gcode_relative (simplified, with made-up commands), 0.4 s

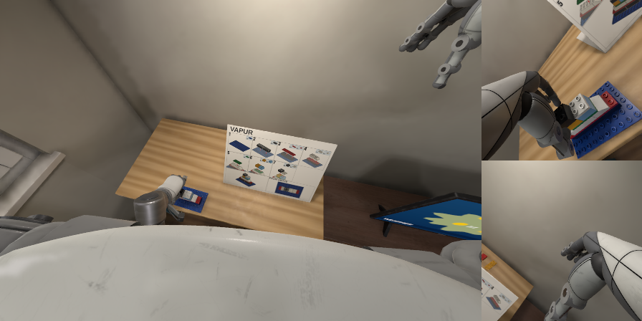R 510 -320 575, -1 -1 -100, 100 0 -1, 104, tips 9 -10 133, 25 112 135, 7 113 135, -11 113 131. L 339 291 88, 4 25 -97, -98 18 1, 28, tips 15 -20 121, 17 -80 123, 7 -48 72, -11 -45 64. Base. Head 6 60. Camera 149 6 764, 48 5 -88, 10 -100 0

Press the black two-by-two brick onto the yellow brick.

T2 G91 G1 X-0.8 Y-0.2 Z1.7 A-0.3 B0.0 C-0.2 S27.0
T2 M100 (thumb) -0.3 -1.9 0.5
T2 M100 (middle) 0.0 1.3 5.9
T2 M100 (ring) 0.0 0.5 3.3
